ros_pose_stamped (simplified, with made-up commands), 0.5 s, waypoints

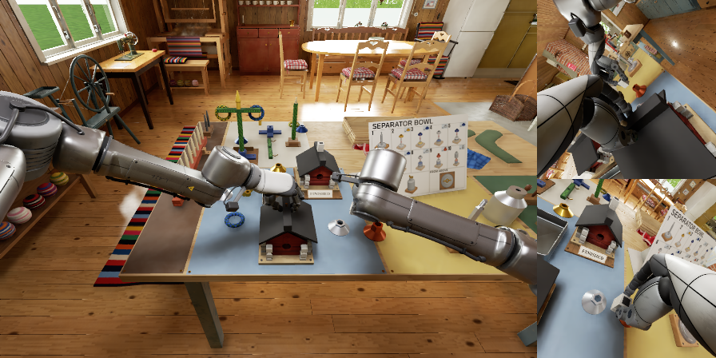R 649 -254 152, -1 0 -100, 94 -34 0, 6, tips 16 34 134, 18 65 135, 7 48 68, -11 46 60. L 634 -53 163, 26 -23 -94, -1 97 -24, 17, tips 15 -31 134, 26 -64 135, 8 -65 134, -11 -47 60. Base. Head 0 38. Camera 143 -1 646, 79 0 -62, 0 -100 0
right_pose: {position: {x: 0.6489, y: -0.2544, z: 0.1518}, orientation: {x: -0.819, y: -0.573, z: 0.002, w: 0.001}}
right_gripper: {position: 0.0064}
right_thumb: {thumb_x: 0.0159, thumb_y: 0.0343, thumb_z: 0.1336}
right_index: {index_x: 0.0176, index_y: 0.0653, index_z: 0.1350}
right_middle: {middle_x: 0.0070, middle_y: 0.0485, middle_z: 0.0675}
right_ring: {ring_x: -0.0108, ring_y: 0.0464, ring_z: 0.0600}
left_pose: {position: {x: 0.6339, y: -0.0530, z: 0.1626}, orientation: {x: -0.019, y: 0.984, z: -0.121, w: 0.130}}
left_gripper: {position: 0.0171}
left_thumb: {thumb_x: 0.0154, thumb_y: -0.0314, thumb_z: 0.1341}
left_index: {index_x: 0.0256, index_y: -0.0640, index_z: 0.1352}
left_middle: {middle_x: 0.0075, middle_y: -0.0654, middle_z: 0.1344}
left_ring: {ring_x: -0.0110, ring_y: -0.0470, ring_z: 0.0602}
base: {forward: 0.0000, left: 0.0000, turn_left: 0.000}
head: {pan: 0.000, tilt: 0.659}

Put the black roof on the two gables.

right_pose: {position: {x: 0.6486, y: -0.2544, z: 0.1520}, orientation: {x: -0.819, y: -0.573, z: 0.002, w: 0.001}}
right_gripper: {position: 0.0000}
right_thumb: {thumb_x: 0.0199, thumb_y: 0.0733, thumb_z: 0.1146}
right_index: {index_x: 0.0252, index_y: 0.0244, index_z: 0.1101}
right_middle: {middle_x: 0.0069, middle_y: 0.0480, middle_z: 0.0679}
right_ring: {ring_x: -0.0108, ring_y: 0.0458, ring_z: 0.0602}
left_pose: {position: {x: 0.6342, y: -0.0535, z: 0.1534}, orientation: {x: -0.020, y: 0.987, z: -0.096, w: 0.126}}
left_gripper: {position: 0.0023}
left_thumb: {thumb_x: 0.0160, thumb_y: -0.0529, thumb_z: 0.1270}
left_index: {index_x: 0.0236, index_y: -0.0550, index_z: 0.1322}
left_middle: {middle_x: 0.0062, middle_y: -0.0559, middle_z: 0.1301}
left_ring: {ring_x: -0.0110, ring_y: -0.0464, ring_z: 0.0601}
base: {forward: 0.0000, left: 0.0001, turn_left: 0.000}
head: {pan: -0.001, tilt: 0.659}
